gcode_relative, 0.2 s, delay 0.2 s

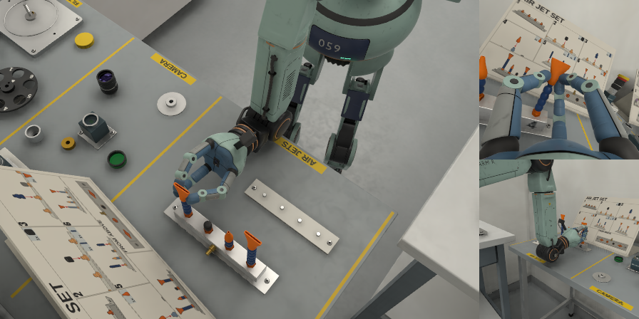R 623 -158 109, 92 -33 22, -33 -94 -5, 8, tips 0 -23 146, 7 4 146, -4 3 147. Camera 919 58 842, -46 -17 -87, -35 94 0

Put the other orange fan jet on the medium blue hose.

G91 G1 X-0.3 Y0.0 Z-1.4 A0.0 B0.0 C0.0 S0.0
